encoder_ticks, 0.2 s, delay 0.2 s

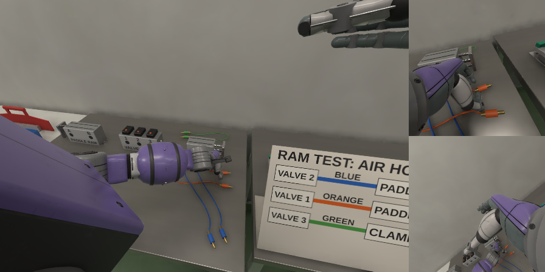R joints 97 26 -45 136 -129 75 -47, 355 102 573, 1 97 -23, 100 -2 -1, 96, tips 15 -12 123, 21 106 124, 4 106 125, -13 107 122. L joints 39 54 -45 94 19 -51 94, 523 329 30, 24 -27 -93, -74 -67 0, 16, tips 17 -24 106, 17 -68 108, 6 -44 74, -10 -40 66. Torso joints 503. Base. Head 41 38. Camera 108 57 591, 60 52 -61, 66 -75 0
3152,2345,1540,3595,584,2899,1513,96,15,-12,123,21,106,124,4,106,125,-13,107,122,2490,2665,1541,3115,2266,1463,3115,16,17,-24,106,17,-68,108,6,-44,74,-10,-40,66,503,0,0,2048,2517,2476

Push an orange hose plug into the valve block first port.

3152,2345,1540,3595,584,2899,1512,96,15,-12,123,21,106,124,4,106,125,-13,107,122,2494,2662,1541,3103,2268,1469,3109,14,17,-26,107,17,-68,108,6,-44,75,-10,-40,66,503,0,0,2048,2517,2476
